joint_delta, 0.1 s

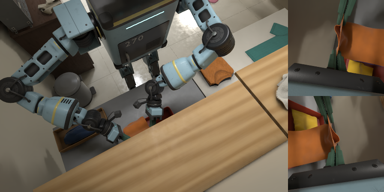R joints 84 77 -100 122 28 -15 -21, 467 -271 222, 69 51 -52, 60 0 80, 3. L joints 108 -8 -123 97 22 -56 41, 468 -169 218, 70 -46 -54, -61 1 -79, 3. Torso joints 500. Base. Camera 610 -234 1045, -35 13 -93, 47 88 -6

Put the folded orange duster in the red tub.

R496495504493495503503501 L497501498495492501501501 B500500500
